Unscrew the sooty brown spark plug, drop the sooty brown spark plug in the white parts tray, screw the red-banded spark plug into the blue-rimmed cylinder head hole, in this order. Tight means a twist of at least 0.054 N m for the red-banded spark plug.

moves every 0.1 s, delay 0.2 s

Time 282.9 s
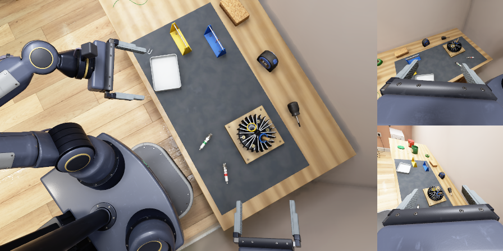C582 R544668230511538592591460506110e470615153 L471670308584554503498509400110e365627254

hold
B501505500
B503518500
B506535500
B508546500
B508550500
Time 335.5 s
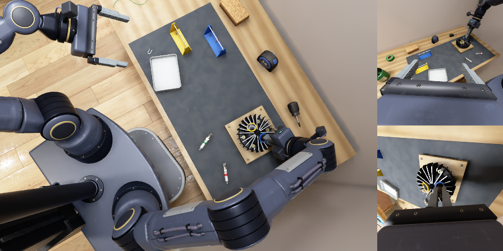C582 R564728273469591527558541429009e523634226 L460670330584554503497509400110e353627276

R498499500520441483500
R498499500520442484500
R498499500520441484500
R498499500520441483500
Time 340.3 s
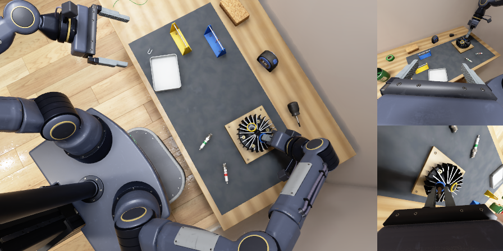C582 R564728273469591527415461535019e534642204 L460670330584554503498509400110e353627276

R499499499482554516500
R499499499482553516500
R500499499482554516500
R500499499482554515500e494495510
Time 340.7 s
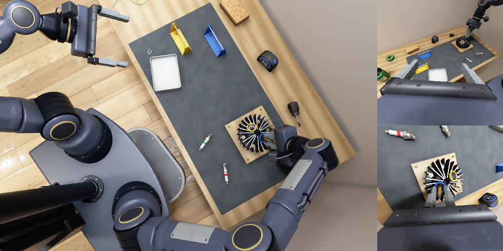C582 R564728273469591527473465590019e531639210 L460670330584554503498509400110e353627276

R499499500483550514481
R499499499489533510500
R499499500
hold
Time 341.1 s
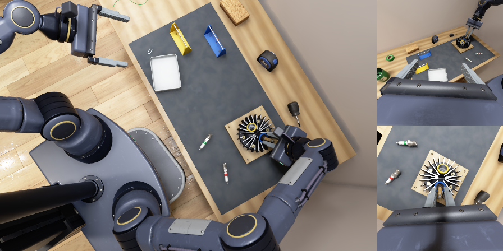C582 R564728273470591527556494582019e528637214 L459670330584554503497509400110e353627276

R499499500500500500500
R499499500
hold
hold
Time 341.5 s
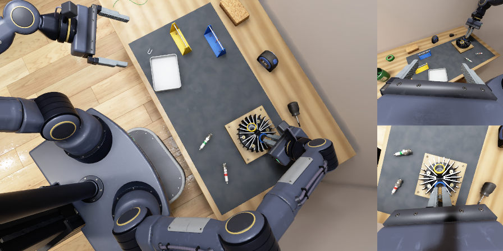C582 R564728273469591527566500575009e528637215 L459670330584554503498509400110e353627276

hold
R499499500507477493500
R499499500515455487500
R499499500519444483500
R499499500519444483500
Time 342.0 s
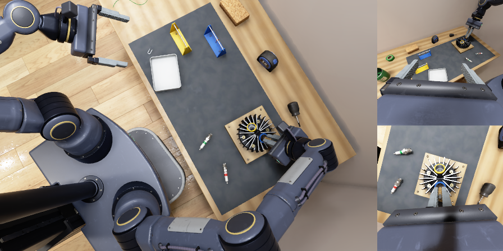C582 R564728273470591527558495581009e528637214 L459670330584554503497509400110e353627276

R499499500519443483500
R499499500519442483500
R499499501519443484500
R499499501519443484500
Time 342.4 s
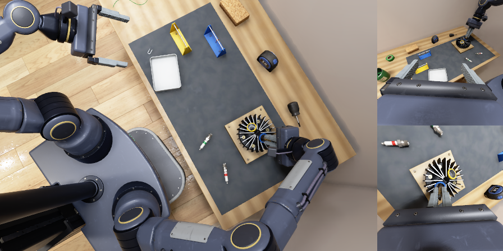C582 R564728273470591527479466592009e531639209 L459670330584554503497509400110e353627276

R499499501519443484500e510512486
R499499501520442483500
R499499501520442483500
R498499501519446484500
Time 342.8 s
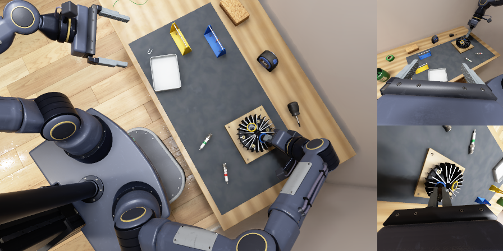C582 R564728273470591526415461537009e534643204 L460670330584554503497509400110e353627276

R498499501512465490500
hold
hold
R498499501501500500500
